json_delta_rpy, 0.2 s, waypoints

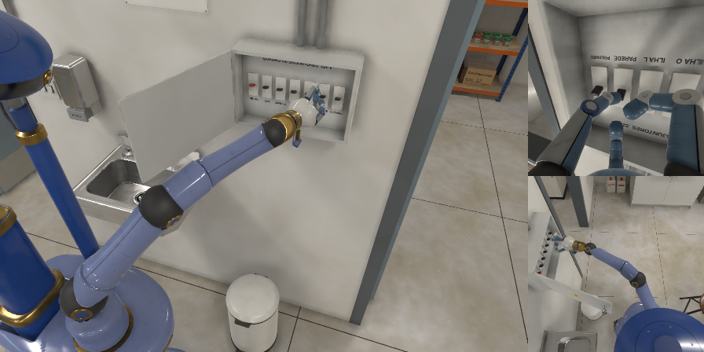R 491 657 1350, 31 95 -10, -82 32 48, 9, tips 0 0 147, 16 10 109, -16 10 109. Camera 640 -316 1909, -24 71 -66, 95 32 0

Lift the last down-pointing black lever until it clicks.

{"arm": {"position": {"x": -3.6, "y": -35.9, "z": 9.6}, "rotation": {"roll": -0.1, "pitch": 0.0, "yaw": 0.2}, "thumb": {"thumb_x": 0.0, "thumb_y": 0.1, "thumb_z": 0.3}, "index": {"index_x": 0.0, "index_y": 0.1, "index_z": -0.1}, "middle": {"middle_x": 0.6, "middle_y": -0.4, "middle_z": 0.1}}}
